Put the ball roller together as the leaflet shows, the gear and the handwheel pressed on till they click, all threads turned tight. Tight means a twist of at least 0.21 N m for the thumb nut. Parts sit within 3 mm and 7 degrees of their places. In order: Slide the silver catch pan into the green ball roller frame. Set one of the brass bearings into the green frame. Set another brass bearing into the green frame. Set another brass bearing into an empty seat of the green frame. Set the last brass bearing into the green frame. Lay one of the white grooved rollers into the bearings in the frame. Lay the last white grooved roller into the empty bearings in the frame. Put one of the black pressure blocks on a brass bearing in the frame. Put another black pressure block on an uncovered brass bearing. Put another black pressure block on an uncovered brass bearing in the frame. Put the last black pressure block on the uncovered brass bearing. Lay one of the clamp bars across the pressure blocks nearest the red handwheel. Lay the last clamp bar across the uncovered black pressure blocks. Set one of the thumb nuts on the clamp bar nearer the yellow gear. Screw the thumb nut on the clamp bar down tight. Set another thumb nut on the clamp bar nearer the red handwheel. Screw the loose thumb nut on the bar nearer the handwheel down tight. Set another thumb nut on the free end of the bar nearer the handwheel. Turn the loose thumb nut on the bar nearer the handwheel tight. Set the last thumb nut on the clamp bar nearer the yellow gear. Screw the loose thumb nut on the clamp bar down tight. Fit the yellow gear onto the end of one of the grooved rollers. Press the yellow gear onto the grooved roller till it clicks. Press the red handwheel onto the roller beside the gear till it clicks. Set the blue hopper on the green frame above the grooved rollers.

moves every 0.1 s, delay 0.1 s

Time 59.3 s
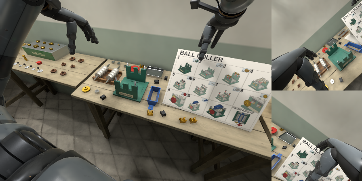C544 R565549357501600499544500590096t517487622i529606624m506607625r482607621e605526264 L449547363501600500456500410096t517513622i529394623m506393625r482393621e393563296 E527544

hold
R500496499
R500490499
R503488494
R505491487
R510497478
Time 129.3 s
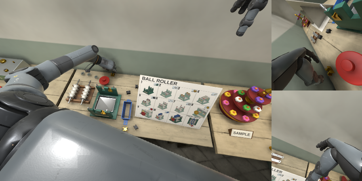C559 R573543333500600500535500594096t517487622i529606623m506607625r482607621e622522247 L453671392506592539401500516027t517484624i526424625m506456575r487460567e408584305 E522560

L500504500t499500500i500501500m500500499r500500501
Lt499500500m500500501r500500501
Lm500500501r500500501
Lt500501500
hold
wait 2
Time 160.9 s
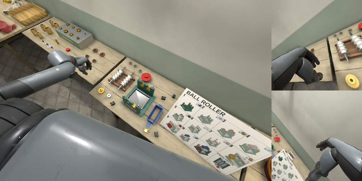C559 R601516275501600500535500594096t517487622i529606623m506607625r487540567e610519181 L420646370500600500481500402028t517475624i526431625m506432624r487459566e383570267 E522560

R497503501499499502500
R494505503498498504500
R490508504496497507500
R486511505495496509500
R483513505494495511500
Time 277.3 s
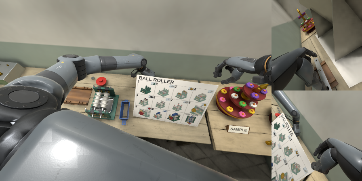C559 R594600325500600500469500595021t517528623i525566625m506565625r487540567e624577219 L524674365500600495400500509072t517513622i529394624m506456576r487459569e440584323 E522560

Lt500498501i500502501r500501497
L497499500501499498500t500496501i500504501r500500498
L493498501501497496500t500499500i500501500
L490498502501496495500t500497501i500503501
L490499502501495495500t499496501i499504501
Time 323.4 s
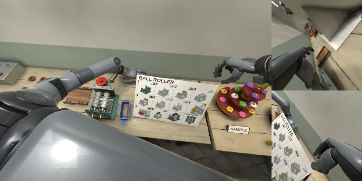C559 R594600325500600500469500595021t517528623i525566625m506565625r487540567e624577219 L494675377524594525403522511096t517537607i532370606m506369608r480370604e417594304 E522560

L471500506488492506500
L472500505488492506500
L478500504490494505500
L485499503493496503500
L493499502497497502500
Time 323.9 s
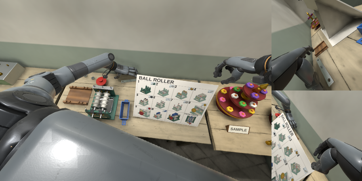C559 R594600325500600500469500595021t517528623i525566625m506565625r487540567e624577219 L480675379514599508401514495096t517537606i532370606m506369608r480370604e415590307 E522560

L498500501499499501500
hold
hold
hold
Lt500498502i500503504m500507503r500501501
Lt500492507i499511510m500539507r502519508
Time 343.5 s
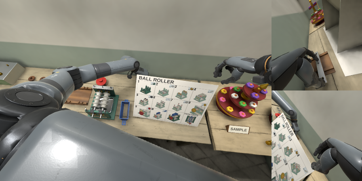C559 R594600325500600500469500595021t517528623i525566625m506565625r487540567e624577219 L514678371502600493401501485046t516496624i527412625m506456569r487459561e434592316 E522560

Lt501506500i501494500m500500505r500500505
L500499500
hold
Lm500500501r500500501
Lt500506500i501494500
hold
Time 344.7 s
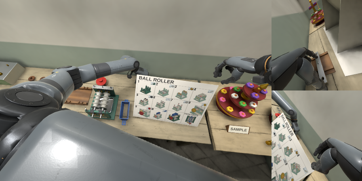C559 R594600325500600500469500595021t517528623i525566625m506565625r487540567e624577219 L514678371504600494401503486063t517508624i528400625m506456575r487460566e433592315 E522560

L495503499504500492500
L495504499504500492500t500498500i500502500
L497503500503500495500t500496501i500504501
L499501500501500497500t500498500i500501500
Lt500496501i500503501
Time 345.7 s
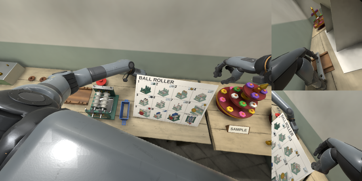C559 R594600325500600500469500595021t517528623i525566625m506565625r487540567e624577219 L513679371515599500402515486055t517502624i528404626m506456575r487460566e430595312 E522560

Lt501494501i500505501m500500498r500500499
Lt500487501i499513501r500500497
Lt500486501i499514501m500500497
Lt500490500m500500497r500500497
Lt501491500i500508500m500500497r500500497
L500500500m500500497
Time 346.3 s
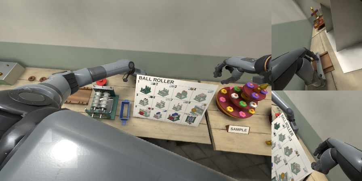C559 R594600325500600500469500595021t517528623i525566625m506565625r487540567e624577219 L513679371515599500402515486044t516494625i527412627m506456569r487460561e430595312 E522560

Lm500500497r500500497
Lt502493500i500506500m500500497
Lt502496500i500504500m500500497r500499497
Lt501498500i500501500m500500497
Lt501500500i500499500r500499498
Lt500501500m500499499
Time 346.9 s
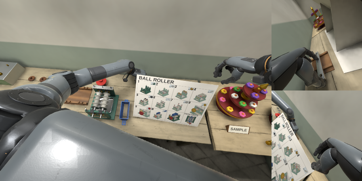C559 R594600325500600500469500595021t517528623i525566625m506565625r487540567e624577219 L513679371515599500402515486045t517495625i527411626m506456565r487459558e430595311 E522560

Lt500497500i500503500m500500501r500500501
Lt500491500i499509500
Lt500488500i499511500m500499500r500499500
Lt501488500i499511500m500499499
L500499500i499511500m500499498
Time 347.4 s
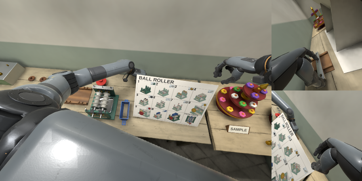C559 R594600325500600500469500595021t517528623i525566625m506565625r487540567e624577219 L513679371515599500402515486041t517492625i527414626m506455565r487458558e430595311 E522560

L500498500t501489499i500510499r500500499
L500496500t500483496i499515496r500500499
L500495500t499506499i499508499m500501511r500502509
Lt499505500i499505500
Lt500502501i500501501
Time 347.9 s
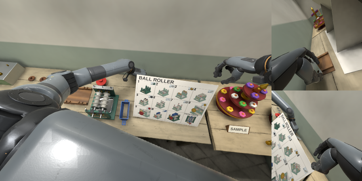C559 R594600325500600500469500595021t517528623i525566625m506565625r487540567e624577219 L513678371515599500402515486023t517483623i526431625m506456572r487460564e429594312 E522560

Lt500496500i500504500m500500503r500500503
Lt500494500i500505500
Lt500494500i500505500
Li500505500
Lt500495500i500505500
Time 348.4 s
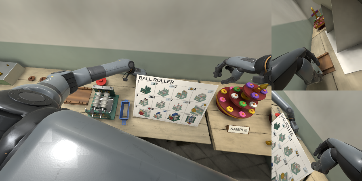C559 R594600325500600500469500595021t517528623i525566625m506565625r487540567e624577219 L513678371515599500402515486013t517476624i525437625m506456575r487460567e429594312 E522560

Lt500495500i500505500
Lt500495500i500505500
Lt500495500i500505500
Lt500495500i500505500
Lt500495500i500506500
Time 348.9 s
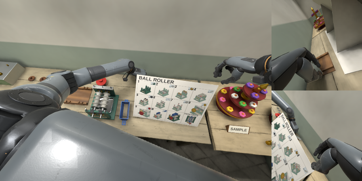C559 R594600325500600500469500595021t517528623i525566625m506565625r487540567e624577219 L513678371515599500402515486003t517470624i524444625m506456575r487460567e429594312 E522560

Lt500495500i500505500
Lt500497500i500502500
L500498500t500504500i501489500
L500495500
L500491500t500502500i501493499
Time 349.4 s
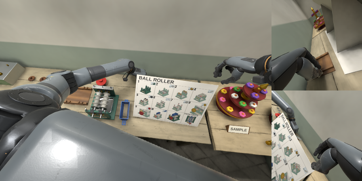C559 R594600325500600500469500595021t517528623i525566625m506565625r487540567e624577219 L513677371515599500402515486003t517468624i525441626m506456575r487460567e428594312 E522560

L500489500
L501489500500499500500t499503500i500497500
L501491501499496500500t499502500i500497500
L502495502499494500500t500506500i501494500
L503500503499492499500t500502500i500497500
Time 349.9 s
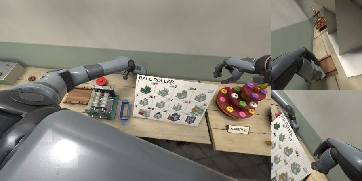C559 R594600325500600500469500595021t517528623i525566625m506565625r487540567e624577219 L513672372515599500403515482008t517470624i525437625m506456575r487460567e426592312 E522560

L503502504499490499500t500505500i500495500
L503502504498490500500t500501500i500498500
L504502504498490500500t500506500i500495500
L504502504499489499500t500502500i500498500
L503502504499490499500t500506500i500495500
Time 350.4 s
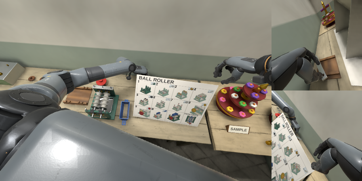C559 R594600325500600500469500595021t517528623i525566625m506565625r487540567e624577219 L515673374516599499408515465016t517476624i526431625m506456575r487460567e426594310 E522560

L503501504499491500500t500501500i500499500
L502501503499493500500t500506500i500495500
L502501502499495500500t500501500i500499500
L501500501500497500500t500506500i500495500
L500500500t500510500i501491500
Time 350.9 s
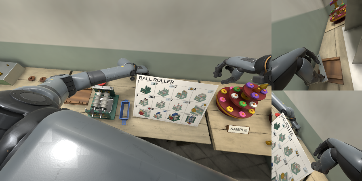C559 R594600325500600500469500595021t517528623i525566625m506565625r487540567e624577219 L516673376517599499413514452024t517481624i526426625m506456575r487460567e427597308 E522560

Lt500515500i501486500
Lt500517500i501483500
Lt500518500i501483500
Lt500516498i501484499
hold
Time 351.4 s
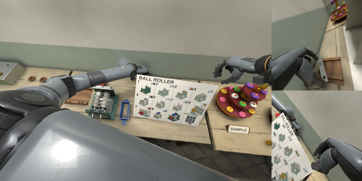C559 R594600325500600500469500595021t517528623i525566625m506565625r487540567e624577219 L516673376517599500414514452061t516506624i528401625m506456575r487460567e427597308 E522560

hold
hold
hold
hold
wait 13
L501504502t501500501i500501501
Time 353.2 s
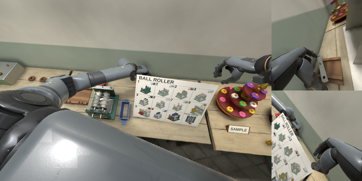C559 R594600325500600500469500595021t517528623i525566625m506565625r487540567e624577219 L516674376517599500414514452067t516510622i529397624m506456575r487460567e427597308 E522560

L502508503499500499500t501499501i500502501
L502510502
L501510501t500497501
L500508500
L499506500t500498501i500502500
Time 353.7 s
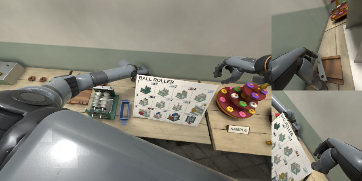C559 R594600325500600500469500595021t517528623i525566625m506565625r487540567e624577219 L517678377517598499414515452064t517508623i529399625m506456575r487460567e430598309 E522560

L500503500t500495501i500503501m500500499
L500502500t500499500i500501500m500499500
Lt500498501i500502501m500500499
Lt500497501i500504501m500500497r500500497
hold
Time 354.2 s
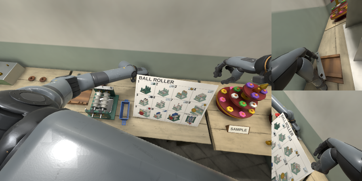C559 R594600325500600500469500595021t517528623i525566625m506565625r487540567e624577219 L517680377518598499414515452059t517505624i528403626m506456574r487460566e431598309 E522560

Lm500500497r500500497
Li500501500m500500497r500500497
Lm500500497r500500497
Lt499502499i500496499m500500504r500500504
L500499500
Lt500499500i500501500m500500503r500500502
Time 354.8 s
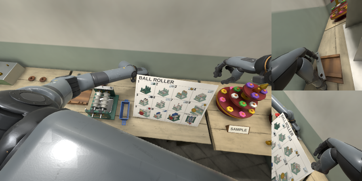C559 R594600325500600500469500595021t517528623i525566625m506565625r487540567e624577219 L517679377517598499414515452058t517504624i528402626m506456573r487460565e431598309 E522560

Lt500501499i500499499m500500502r500500501
Lt501500500i500499500
Lt500496500i500501500m500500499r500500499
Lt500499500i500503500m500500501r500500501
Lt500498500i500502500m500500499r500499500
Lt500502499i500498499m500500501r500500501
Lt500501500i500498500
Lt500497500i500503500m500500499r500500499
Lt499500500i500501500m500500501r500500501
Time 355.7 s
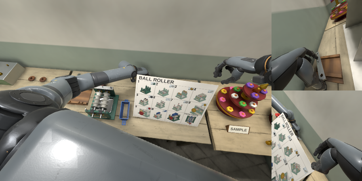C559 R594600325500600500469500595021t517528623i525566625m506565625r487540567e624577219 L517679377517598499414515452054t517501624i528405626m506456574r487459566e431598309 E522560

Lt500496500i500503500m500500499r500500499
Lt500502499i500499499m500500501r500500501
Lt500499500i500501500
Lt500503500i500499500
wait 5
Lt500496500i500503500m500500499r500500499
Lt500499500i500500499m500499500r500501500
Lt500499500i500500499m500500499
Lt500495500i500504500m500500498r500500498
Lt500499500i500503500m500501500r500499500
Lt500495501i499506501m500500499r500499498
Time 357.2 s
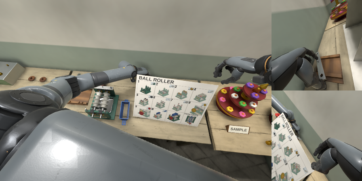C559 R594600325500600500469500595021t517528623i525566625m506565625r487540567e624577219 L517679377517598499414515452048t517497624i527410625m506456574r487459565e431598309 E522560

Lt500499500i500501500m500500501r500500501
Lt500496500i500505500m500500499r500500499
Lt500499499i500501499m500500501r500501502
Li500502500r500500501
Lt500498500i500503500m500500498r500500498
Lt500495501i499507501m500500497
Lt500494500r500500497
Li500505500m500500497r500500497
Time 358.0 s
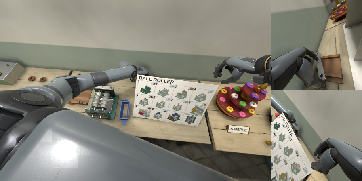C559 R594600325500600500469500595021t517528623i525566625m506565625r487540567e624577219 L517679377517598499414515452046t516497624i527413625m506456571r487460564e431598309 E522560

Lt501494500m500500497r500500497
Lm500500497
Lm500500497r500499498
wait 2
Lt501492501i499507500r500499499
Li499508500m500499498r500499498
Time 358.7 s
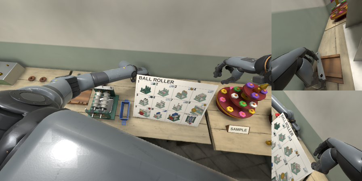C559 R594600325500600500469500595021t517528623i525566625m506565625r487540567e624577219 L517679377517598499414515452045t516496624i527413625m506456567r487458560e431598309 E522560

L500499500t501491500
L500498500m500499498r500499498
L500496500
L500495499
L500495499
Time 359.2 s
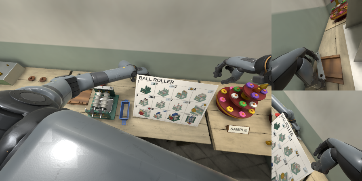C559 R594600325500600500469500595021t517528623i525566625m506565625r487540567e624577219 L517678376517598499414515452045t516495623i527413625m506455564r486457557e430598309 E522560

L500495500
L500495500
hold
hold
hold
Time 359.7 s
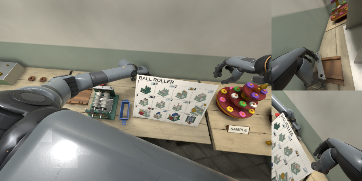C559 R594600325500600500469500595021t517528623i525566625m506565625r487540567e624577219 L517676376517598499414515452045t516495623i527413625m506455564r486457557e429597309 E522560

L492496500500504500500
L483491499499509500500
L475486498498512499500
L470482497498513499500
L468477496499513499500
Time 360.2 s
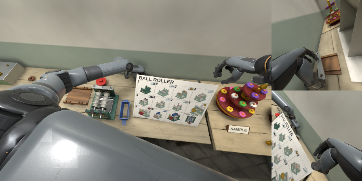C559 R594600325500600500469500595021t517528623i525566625m506565625r487540567e624577219 L505670375518598494406515468045t516495623i527413625m506455564r486457557e422591311 E522560

L467474495499512500500
L466470494499509500500e474479497
L466466493499508500500e472476496
L466465492499507500500
L466466491499507500500
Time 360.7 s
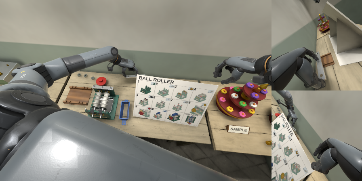C559 R594600325500600500469500595021t517528623i525566625m506565625r487540567e624577219 L487652372517598492403515483045t516495623i527413625m506455564r486457557e408579308 E522560

L467469486499508500500
L469472478499509500500
L473477469499509500500
L477483462499510500500
L481488457499510500500t502492501i499509500m500500499r500500499e480473482
